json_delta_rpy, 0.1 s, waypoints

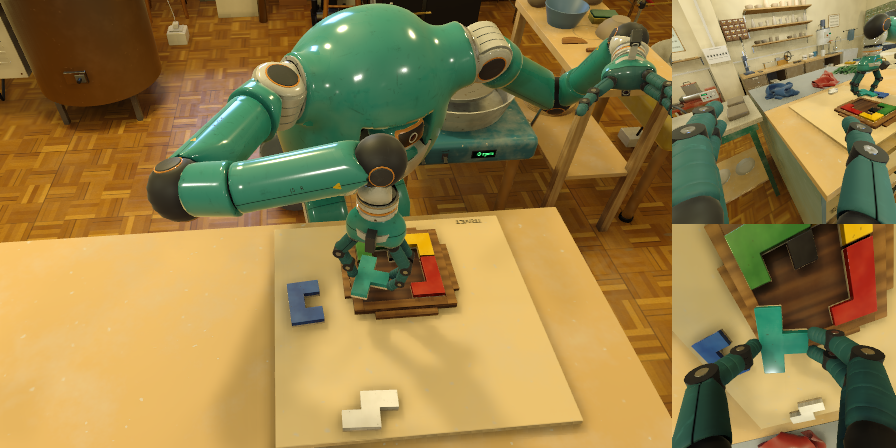R 466 -194 74, 1 0 -100, 59 81 0, 50, tips 0 -33 145, 12 33 146, -12 33 147. L 406 315 228, 75 -66 -7, -65 -72 -23, 126, tips 0 75 145, 12 -74 147, -12 -74 147. Base. Camera 950 -445 745, -65 25 -71, 37 93 0

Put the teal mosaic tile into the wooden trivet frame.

{"right": {"position": {"x": -16.1, "y": 19.2, "z": -16.0}, "rotation": {"roll": 0.1, "pitch": 0.6, "yaw": 19.7}, "grip": 0.29, "thumb": {"thumb_x": 0.0, "thumb_y": 13.3, "thumb_z": -2.7}, "index": {"index_x": 0.0, "index_y": -10.1, "index_z": -1.8}, "middle": {"middle_x": 0.0, "middle_y": -10.1, "middle_z": -1.8}}, "left": {"position": {"x": 0.1, "y": 0.0, "z": -0.7}}, "base": {"forward": 0.0, "left": 0.1, "turn_left": 0.0}}
